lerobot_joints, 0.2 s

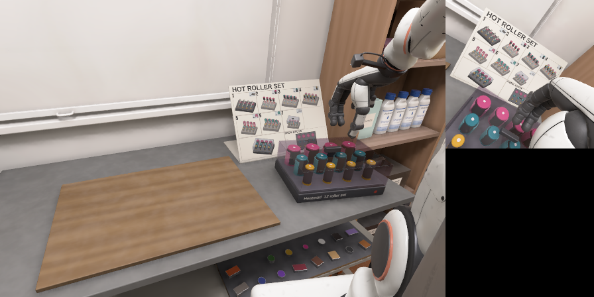R joints 28 -7 122 19 40 -58, 536 -163 243, 1 0 -100, 100 -2 1, 59, tips 21 26 177, 34 107 178, 9 107 178, -14 58 93, -30 56 84. Torso joints 531. Base. Camera -115 283 540, 87 -12 -47, -13 -99 2
{"j1.pos": 28.3, "j2.pos": -7.1, "j3.pos": 121.6, "j4.pos": 19.4, "j5.pos": 40.2, "j6.pos": -57.9, "grip.pos": 43, "thumb_x.pos": 21.1, "thumb_y.pos": 26.4, "thumb_z.pos": 176.6, "index_x.pos": 33.6, "index_y.pos": 106.7, "index_z.pos": 178.0, "middle_x.pos": 9.4, "middle_y.pos": 106.6, "middle_z.pos": 177.9, "ring_x.pos": -14.3, "ring_y.pos": 57.5, "ring_z.pos": 93.2, "little_x.pos": -30.1, "little_y.pos": 55.8, "little_z.pos": 84.3, "t1.pos": 530.7, "forward.pos": 0.0, "left.pos": 0.0, "turn_left.pos": 0.0}

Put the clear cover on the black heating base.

{"j1.pos": 29.3, "j2.pos": -12.9, "j3.pos": 126.8, "j4.pos": 18.3, "j5.pos": 42.4, "j6.pos": -58.6, "grip.pos": 44, "thumb_x.pos": 21.2, "thumb_y.pos": 25.7, "thumb_z.pos": 176.6, "index_x.pos": 33.6, "index_y.pos": 106.6, "index_z.pos": 178.0, "middle_x.pos": 9.4, "middle_y.pos": 106.8, "middle_z.pos": 177.8, "ring_x.pos": -14.4, "ring_y.pos": 56.9, "ring_z.pos": 93.7, "little_x.pos": -29.8, "little_y.pos": 55.2, "little_z.pos": 84.5, "t1.pos": 530.6, "forward.pos": 0.0, "left.pos": 0.0, "turn_left.pos": 0.0}
